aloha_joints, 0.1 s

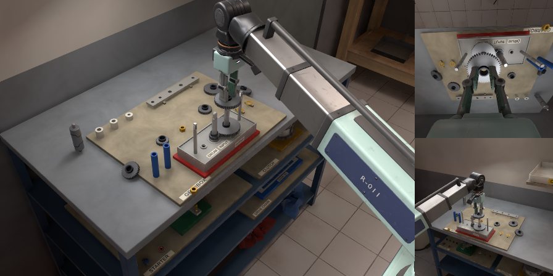R joints 15 102 114 114 0 -102 -16, 699 -173 184, 0 0 -100, -2 100 0, 22. Torso joints 614. Base. Camera 125 540 826, 50 -55 -66, -73 -68 1
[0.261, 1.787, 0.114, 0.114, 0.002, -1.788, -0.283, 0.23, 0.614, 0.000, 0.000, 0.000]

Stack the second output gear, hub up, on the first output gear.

[0.263, 1.767, 0.113, 0.113, 0.002, -1.768, -0.284, 0.12, 0.614, 0.000, 0.000, 0.000]
